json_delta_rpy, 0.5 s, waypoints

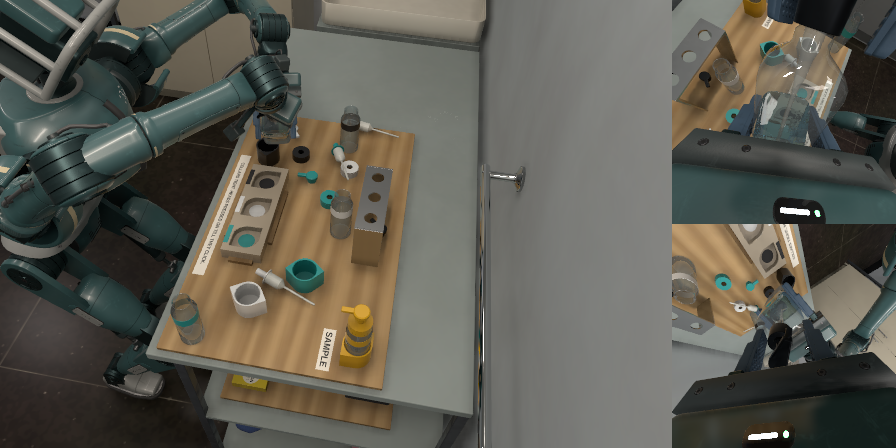R 438 44 330, -15 60 -79, -94 16 30, 51. L 432 86 238, 17 -65 -74, -97 -26 1, 61. Base. Camera 685 -747 1004, -9 63 -78, 98 18 3

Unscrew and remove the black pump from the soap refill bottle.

{"right": {"position": {"x": 0.0, "y": -0.3, "z": 0.8}, "rotation": {"roll": 0.0, "pitch": -0.1, "yaw": 0.3}, "grip": 0.00}, "left": {"position": {"x": -0.4, "y": 0.4, "z": 0.9}, "rotation": {"roll": 0.1, "pitch": 0.0, "yaw": 0.0}, "grip": 0.47}}
